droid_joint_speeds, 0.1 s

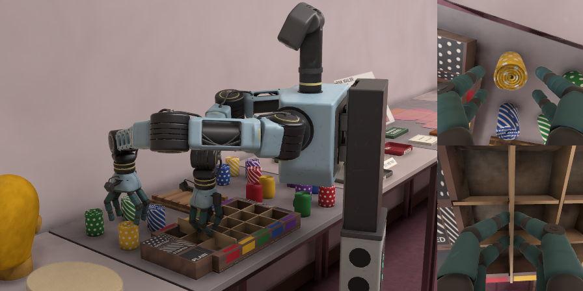R joints 90 -15 -105 85 -90 79 31, 314 144 881, 3 -7 -100, -35 -93 5, 0, tips 19 -5 131, 19 9 131, -19 9 130, -19 -6 130. L joints 100 37 -114 86 -80 74 40, 531 194 917, 0 0 -100, 100 -9 0, 65, tips 19 41 131, 19 -41 131, -19 -41 131, -19 41 131. Torso joints 701. Base. Camera -239 1597 1536, 32 -91 -25, -94 -33 -2

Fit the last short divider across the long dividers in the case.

[-0.10, 0.08, -0.04, -0.04, -0.03, -0.14, -0.10, 1.00, 0.000, 0.000, 0.000, 0.000, 0.000, 0.000, 0.000, 0.000, 0.000, 0.000, 0.000, 0.000, 0.00, 0.00, 0.00, 0.01, 0.00, 0.00, 0.01, 0.42, 0.000, 0.000, 0.000, 0.000, 0.000, 0.000, 0.000, 0.000, 0.000, 0.000, 0.000, 0.000, 0.000, 0.000, 0.000, 0.00]
